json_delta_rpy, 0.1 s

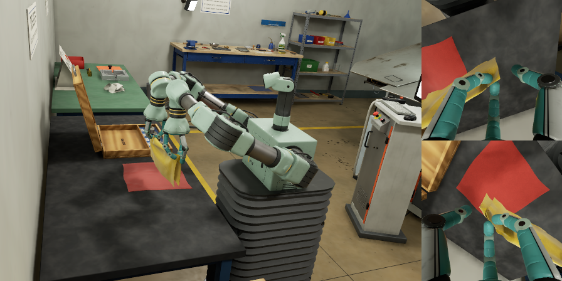R 502 -191 192, 6 -12 -99, -23 96 -14, 26, tips 0 -48 146, 9 3 144, -5 -4 140. L 452 13 193, 1 14 -99, -24 96 14, 27, tips 0 48 147, 9 -1 144, -6 3 141. Base. Camera 796 1232 761, -34 -87 -36, -94 32 10

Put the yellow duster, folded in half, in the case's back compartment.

{"right": {"grip": 0.08}, "left": {"grip": 0.08}, "base": {"forward": 0.5, "left": -4.0, "turn_left": -0.1}}
